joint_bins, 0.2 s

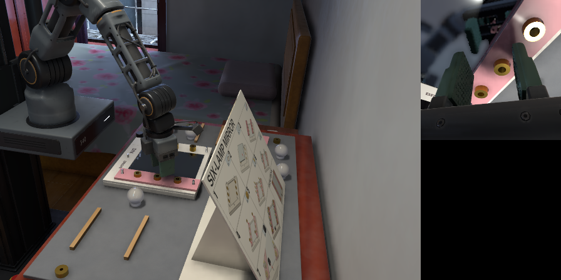R joints 23 31 109 7 38 110, 469 -162 67, 6 6 -100, 65 -76 -1, 45. Torso joints 440. Base. Camera 716 -966 599, -13 87 -47, 98 18 6

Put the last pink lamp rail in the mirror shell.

125 132 121 141 140 40 122 128 128 128 128
